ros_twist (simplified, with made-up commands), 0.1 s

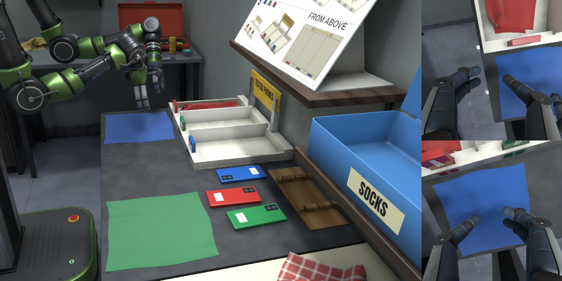R 485 -23 97, 14 -6 -99, -18 -98 3, 38, tips 0 -28 146, 12 27 147, -12 27 147. L 563 128 101, 12 -3 -99, -27 -96 0, 38, tips 0 28 146, 12 -27 147, -12 -27 147. Base. Camera 341 -1289 625, 27 84 -47, 96 -29 3

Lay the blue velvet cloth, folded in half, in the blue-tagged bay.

right_twist: {linear: {x: -0.133, y: 0.024, z: -0.030}, angular: {x: 0.11, y: 0.18, z: 0.14}}
right_gripper: {position: 0.038}
right_thumb: {thumb_x: 0.000, thumb_y: 0.000, thumb_z: 0.000}
right_index: {index_x: 0.000, index_y: 0.000, index_z: 0.000}
right_middle: {middle_x: 0.000, middle_y: 0.000, middle_z: 0.000}
left_twist: {linear: {x: -0.001, y: -0.100, z: -0.031}, angular: {x: 0.11, y: 0.15, z: 0.29}}
left_gripper: {position: 0.038}
left_thumb: {thumb_x: 0.000, thumb_y: 0.000, thumb_z: 0.000}
left_index: {index_x: 0.000, index_y: 0.000, index_z: 0.000}
left_middle: {middle_x: 0.000, middle_y: 0.000, middle_z: 0.000}
cmd_vel: {linear: {x: 0.000, y: 0.000}, angular: {z: 0.00}}
